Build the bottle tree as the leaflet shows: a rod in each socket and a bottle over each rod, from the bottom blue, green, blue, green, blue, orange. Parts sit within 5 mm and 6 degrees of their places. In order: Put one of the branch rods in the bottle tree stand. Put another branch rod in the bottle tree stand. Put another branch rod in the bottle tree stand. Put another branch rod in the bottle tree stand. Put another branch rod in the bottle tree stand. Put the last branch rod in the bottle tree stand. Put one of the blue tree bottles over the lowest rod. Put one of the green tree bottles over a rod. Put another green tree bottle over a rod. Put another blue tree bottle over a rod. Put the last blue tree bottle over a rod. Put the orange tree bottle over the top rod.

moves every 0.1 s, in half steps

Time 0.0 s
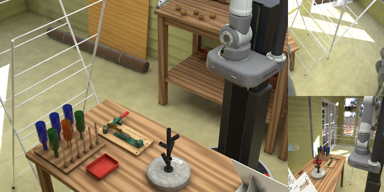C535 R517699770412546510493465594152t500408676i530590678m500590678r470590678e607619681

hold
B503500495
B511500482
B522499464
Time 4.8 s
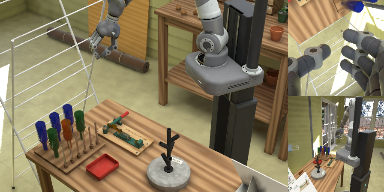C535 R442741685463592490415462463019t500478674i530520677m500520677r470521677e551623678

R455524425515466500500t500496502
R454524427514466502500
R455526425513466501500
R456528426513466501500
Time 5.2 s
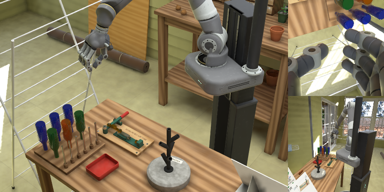C535 R432747669466593490428467438024t500475675i530522678m500522678r470523678e540627678

R457530424514466504500
R458532422514466504500
R458532422514466504500
R458534422511466505500
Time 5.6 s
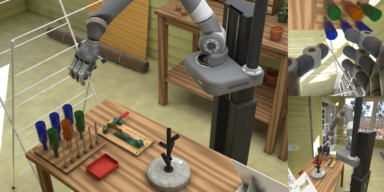C535 R423754652466594491448474419024t500475675i530522678m500522678r470523678e527632674

R460536418510464507500
R462538417510464507500
R462540417510466507500
R462542417510466507500
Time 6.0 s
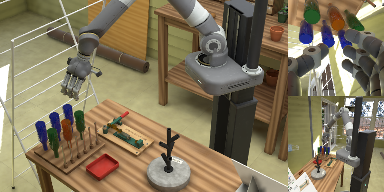C535 R414763634465593489473479406024t500475675i530522678m500522678r470523678e515640669

R465544416510464507500
R466546415509464509500
R468548415509464509500
R469550416509466509500
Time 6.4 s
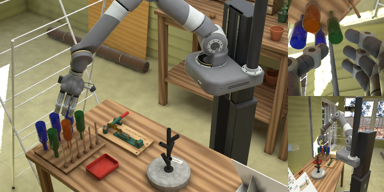C535 R406773615464592487501486401024t500475675i530522678m500522678r470523678e504651661

R472548422507468510500
R476544430505472509500
R482532446504478506500
R488522462502484505500
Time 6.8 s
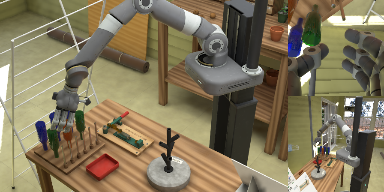C535 R401782601463591484521491403024t500475675i530522678m500522678r470523678e497661654

R496512480
R499504497499498502500
hold
hold
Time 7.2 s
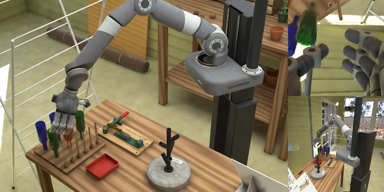C535 R401783599462591483523491403024t500475675i530522678m500522678r470523678e496663653

R502514496500496500500
R504532491500492500500
R503548488500490500500
R504552486500488500500
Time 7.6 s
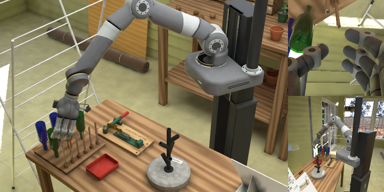C535 R401791597464591481529492405024t500475675i530522678m500522678r470523678e493667653

R505544489500490500500
R503532493498494499500
R502516495
R501506498500498500500
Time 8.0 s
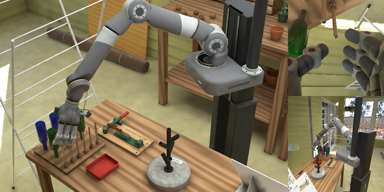C535 R402797596465591479533491406024t500475675i530522678m500522678r470523678e490672653

hold
hold
R500518500
R501538498499502502500
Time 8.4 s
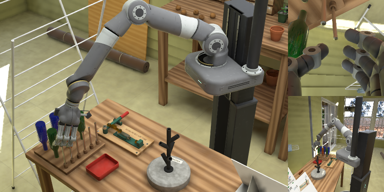C535 R402800596465591479533491406024t500475675i530522678m500522678r470523678e490673653

R502550496
R501550498t500503500i500496500m500496500r500496500
R499544502t500504500
R502536501i500495500m500495500r500495500
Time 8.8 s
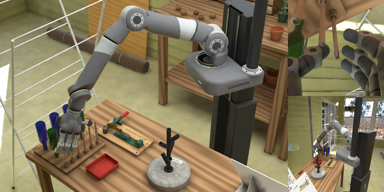C535 R402810595464591479533491406019t500477675i530519678m500519678r470519678e488679650

R503520499t500504500i500495500m500495500r500495500
R500506500t500504500i500495500m500495500r500495500
Rt500504500i500495500m500495500r500495500
Rt500504500i500495500m500495500r500495500
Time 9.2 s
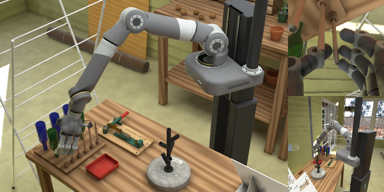C535 R402812595464591479533491406009t500482675i530514678m500514678r470514678e487681649

Rt500504500i500495500m500495500r500495500
Rt500504500i500495500m500495500r500495500
Rt500499500i500495500m500500499r500495500
Rt500502499i500500499m500498499r500500499
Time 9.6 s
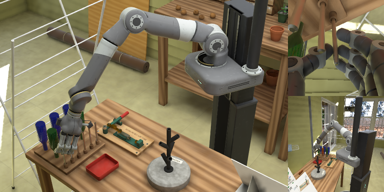C535 R402812595464591479533491406007t500483676i530508678m500512678r470508678e487681649

Rt500505498i500499499m500496498r500499499
Rt500509496i500498498m500494498r500498498
hold
Rt500508497m500493498
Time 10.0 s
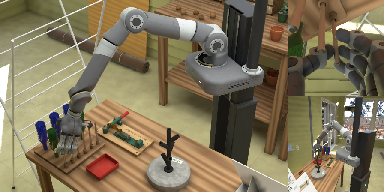C535 R402812595464591479533491406004t500485675i530507676m500513678r470507676e487681649

R500496500
R500474500t500506498m500492497
R504450502
R523440503499510493500r500499500
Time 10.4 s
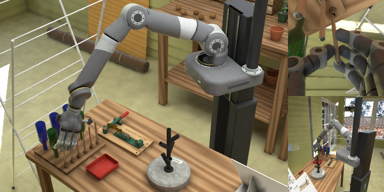C535 R403805596464591479532491406004t500486675i530507676m500513679r470507676e489677650

R543442506498520486500
R556452507497524481500
R564460509496528479500
R565466511496530479500
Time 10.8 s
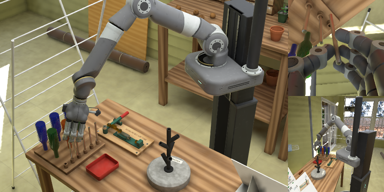C535 R416795598473595483511485402004t500486675i530507676m500513679r470506676e495665651

R568468510496530479500
R569474511496530479500
R569478511497530477500
R569482511497530477500
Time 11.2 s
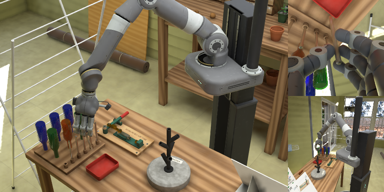C535 R431789600484598485486482403004t500486675i530507676m500513679r470506676e501656652

R571484512496530479500
R573490513496532479500
R573494513495532476500
R573498513495530476500
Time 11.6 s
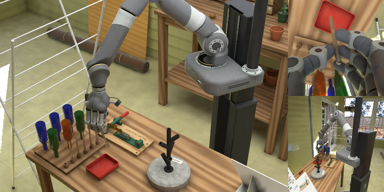C535 R447787603496599484460484410004t500486675i530507676m500513679r470506676e506650655

R573500513496530479500i500499500m500490496
R576500512496530479500
R573500513496530479500
R572500515496530479500
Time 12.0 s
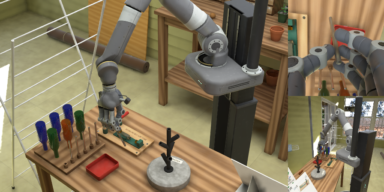C535 R464787605507598481438489422004t500486675i530506676m500513679r470506676e510645658

R573500513495528478500
R573500513495528478500
R573500513496530479500
R574500516496530479500
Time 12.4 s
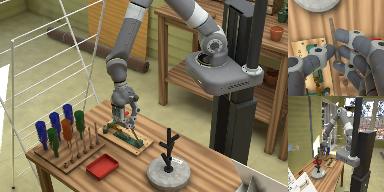C535 R480787608516595475421497439003t500486675i530506676m500513679r470506676e514642662

R575500514495530478500
R573502513495530478500
R568506510496526479500
R552516497498516486500
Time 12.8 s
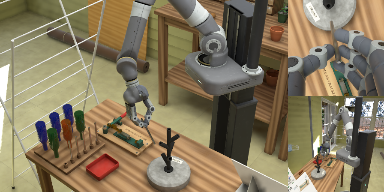C535 R496788610524591468410508456003t500486675i530506676m500513679r470506676e516640667

R535524485
R519518487499502497500
hold
R500498500500500500500
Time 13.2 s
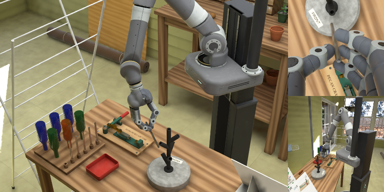C535 R499791608525591467410510458003t500486675i530506676m500513678r470506676e514642667

hold
R500502500498500499500
R502508496492502494500
R504512491486502492500
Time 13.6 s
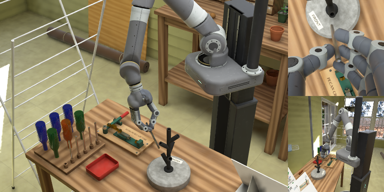C535 R500792607527589463410511458003t500486675i530506676m500513678r470506676e512643669

R504514491483504490500
R504514491484504491500
R502508495489502495500
hold
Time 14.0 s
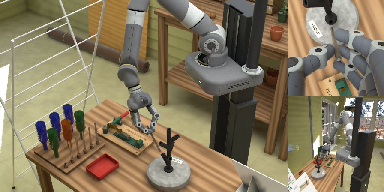C535 R500794605531584454410511459003t500486675i530506676m500513678r470506676e505650677

hold
Rt500504499m500490496
hold
R503498497
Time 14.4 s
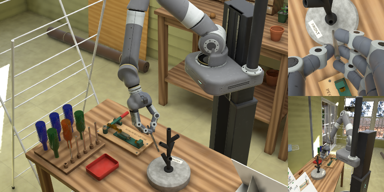C535 R500794605531583454409511459003t500486675i530506676m500512678r470506676e505650677

R505496494
R506494492
R506494492
R506494492
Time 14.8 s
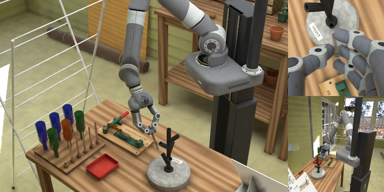C535 R502793603531583454409511459003t500485675i530506676m500512678r470506676e506650676

R506494492
R506498492
R505502494
R505506494
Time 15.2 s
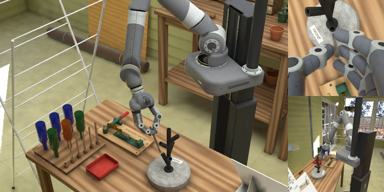C535 R503793602531583454409511459003t500485675i530506676m500512678r470506676e506649675

R504508495499500497500
R502510501497502497500
R498512504493502497500
R500512504491502496500
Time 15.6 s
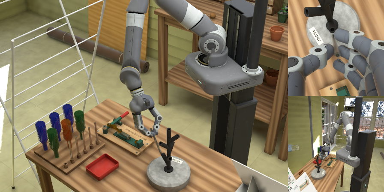C535 R503796601532581451409512459003t500485675i530506676m500512678r470506676e503653678

R501510503492502494500
R501510503494502495500
R501512503493502497500
R500512504491502496500
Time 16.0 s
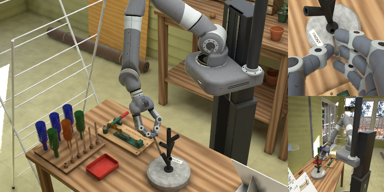C535 R504798602534577446409512460003t500485675i530506676m500512678r470506676e500658683

R501510503
R503508499496500498500
R505508494
R505508494
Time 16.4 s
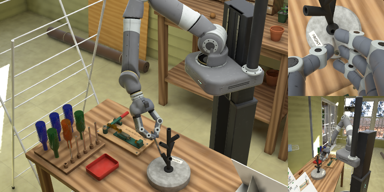C535 R504800601535575444409513460003t500485675i530506676m500512678r470506676e497662687

R505508494
R507506494
R507506494
R504508495
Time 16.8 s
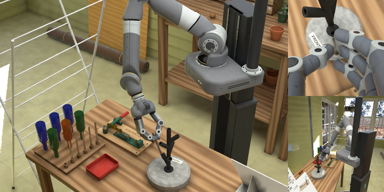C535 R506802600535575444409513460003t500485675i530506676m500512678r470506676e496664686

R504508495
R504506495
hold
hold
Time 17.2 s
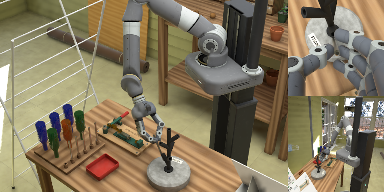C535 R506803599535575444409513460003t500485675i530506676m500512678r470506676e495665686

hold
R495486506
R488474512
R486470516
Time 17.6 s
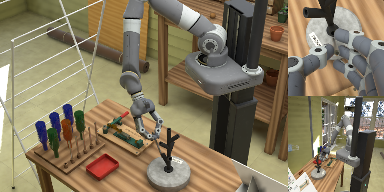C535 R505799601535575444409512460003t500485675i530506676m500512678r470506676e497663686

R486472516
R485470513
R486470511
R493472506
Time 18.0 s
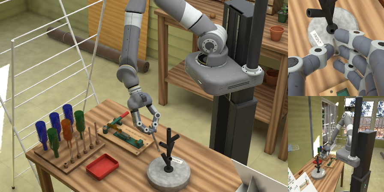C535 R502793604535575444409512460003t500485675i530506676m500511678r470506676e502657687

R500476496
R503480488
R507486485
R506492492
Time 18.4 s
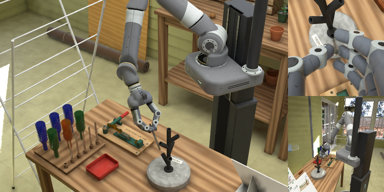C535 R503789601535575444409513460003t500485675i530506676m500511678r470506676e504653686

hold
R500498500
hold
hold
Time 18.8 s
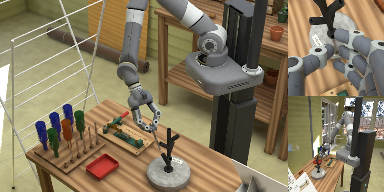C535 R503789601535575444409513460003t500485675i530506676m500511678r470506676e505653686

hold
R508504488
R514508478
R514510482t500506498
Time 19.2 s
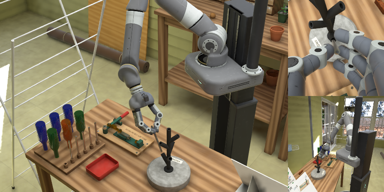C535 R505790598535575444409513460003t500485675i530506676m500511678r470506676e503654684

R509512491
R506510496
R504508495m500490496r500499500
R502504496i500499500
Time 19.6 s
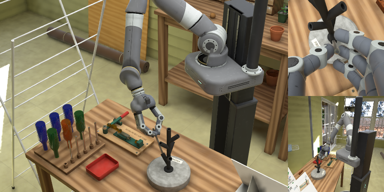C535 R506792597535575444409513460003t500486675i530506676m500511678r470505676e502656684

hold
hold
R500500500
R499502502499500497500
R492508512490502493500
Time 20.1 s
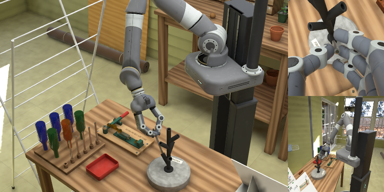C535 R506792597536575444409513460003t500486675i530505676m500511678r470505676e501657684

R486514522480504487500
R486520527475504482500
R488524523475504482500
R493526515478502486500
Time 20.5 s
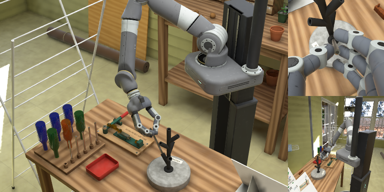C535 R503796602542560432410517460003t500486675i530505676m500511678r470505676e495672699

R498526510483502488500
R501522503491502491500
R507518494495502496500t500505498i500501500m500491496r500501500
R509516491t500502499i500502501m500493497r500502501
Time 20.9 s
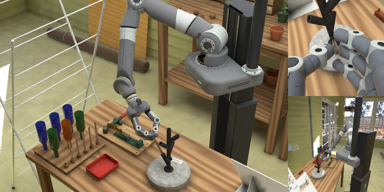C535 R503801602544551426411519459003t500486675i530505676m500511678r470505676e492684705

R509514491m500494498
R508512493t500502500i500502501r500502501
R508510493
R504506495
